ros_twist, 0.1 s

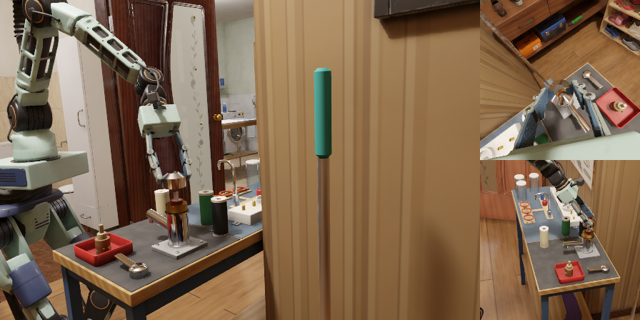R 624 -189 193, 42 -46 -78, -74 -67 0, 57. Camera 1028 -974 365, -28 94 -17, 96 28 -5

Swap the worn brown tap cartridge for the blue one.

twist: {linear: {x: 0.003, y: -0.002, z: -0.077}, angular: {x: -0.04, y: 0.07, z: 0.09}}
gripper: {position: 0.046}
